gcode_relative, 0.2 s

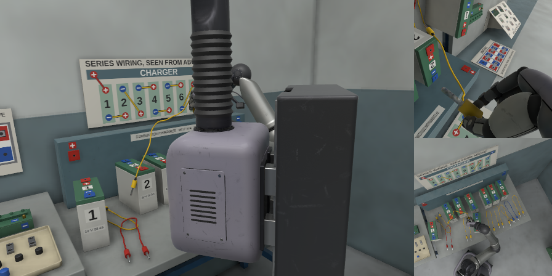R 269 -485 382, 63 -56 -54, 65 76 -2, 5, tips 13 26 104, 14 49 105, 6 37 53, -8 37 46. Base. Camera -94 459 503, 31 -92 -22, -95 -31 -4

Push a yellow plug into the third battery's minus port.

G91 G1 X-2.4 Y3.6 Z4.4 A0.1 B-0.1 C1.0 S0.0
